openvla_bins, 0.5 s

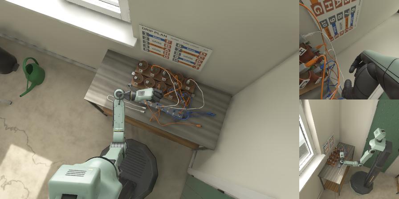R 67 -3 1396, 76 39 53, 65 -35 -68, 13, tips 22 34 129, 23 79 131, 8 52 89, -13 49 80. Base. Camera 1519, 0 -24 -97

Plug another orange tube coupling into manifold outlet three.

178 144 128 180 134 176 28 128 128 128 128 128 128 128 128 128 128 128 128 128 128 128
